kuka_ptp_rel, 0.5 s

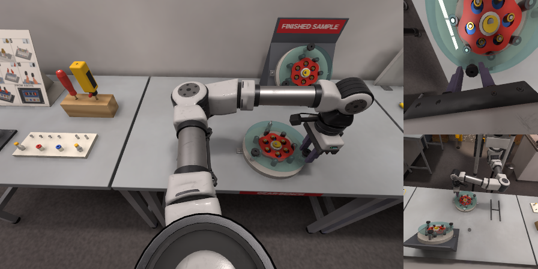R joints -13 89 83 110 87 97 169, 586 -314 69, -1 0 -100, 100 6 -1, 36. Torso joints 627. Base. Head 3 50. Camera 247 3 553, 64 3 -77, 5 -100 0

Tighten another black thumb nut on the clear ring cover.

PTP_REL {A1 -0.10, A2 0.96, A3 0.73, A4 -0.02, A5 -0.64, A6 -1.07, A7 -35.23}
